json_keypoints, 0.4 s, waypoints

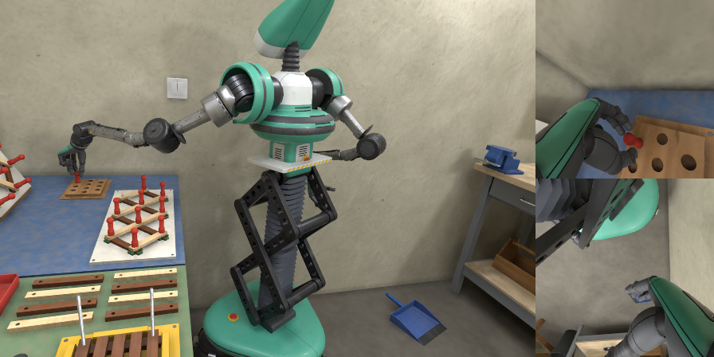R -55 -261 -18, -94 -18 -28, 29 -4 -95, 96, tips 15 -12 123, 21 106 124, 4 106 125, -13 107 122, -28 104 102. L 597 553 61, 0 -1 -100, -97 -26 0, 26, tips 15 -26 124, 24 -67 126, 7 -68 126, -10 -40 66, -22 -39 60. Base. Camera -809 957 557, 64 -69 -34, -71 -70 9
{"right": {"points": [57.8, -240.0, 16.0, -72.3, -259.0, 37.5, -38.2, -263.7, -73.3], "thumb": [15.0, -12.0, 123.1], "index": [21.1, 105.7, 124.2], "middle": [4.0, 106.4, 125.3], "ring": [-12.5, 106.7, 121.6], "little": [-28.1, 104.4, 102.2]}, "left": {"points": [596.7, 554.0, 180.9, 575.1, 547.4, 60.8, 619.5, 559.3, 60.9], "thumb": [15.0, -26.4, 124.3], "index": [24.1, -67.1, 125.6], "middle": [6.6, -67.7, 125.6], "ring": [-9.6, -40.5, 66.1], "little": [-21.6, -38.8, 59.9]}, "base": [0.0, 0.0, 0.000]}

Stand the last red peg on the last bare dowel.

{"right": {"points": [57.6, -240.2, 15.8, -72.5, -259.2, 37.3, -38.4, -263.9, -73.5], "thumb": [14.9, -12.0, 123.1], "index": [21.1, 105.6, 124.3], "middle": [3.9, 106.3, 125.3], "ring": [-12.6, 106.7, 121.6]}, "left": {"points": [596.1, 553.7, 176.9, 578.1, 548.2, 56.7, 616.5, 558.5, 57.0], "thumb": [15.0, -30.4, 124.3], "index": [24.0, -62.1, 125.6], "middle": [6.6, -63.2, 125.6], "ring": [-9.7, -39.9, 65.9], "little": [-21.4, -39.0, 59.1]}, "base": [-0.1, -0.2, 0.000]}
